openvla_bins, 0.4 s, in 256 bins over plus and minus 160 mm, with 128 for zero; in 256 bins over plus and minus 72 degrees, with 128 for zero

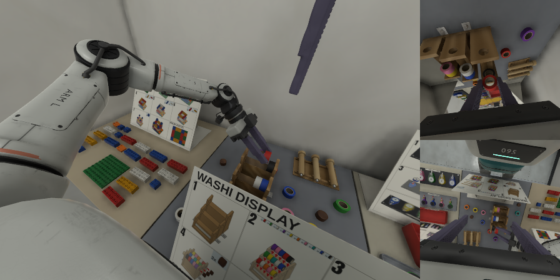R 178 -54 162, 0 77 63, -86 -32 39, 128. L 197 54 501, 62 76 19, 53 -58 62, 42. Base. Camera 514, 0 -77 -63

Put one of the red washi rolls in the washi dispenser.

128 128 128 128 128 128 255 129 149 144 128 128 128 73 128 128 128
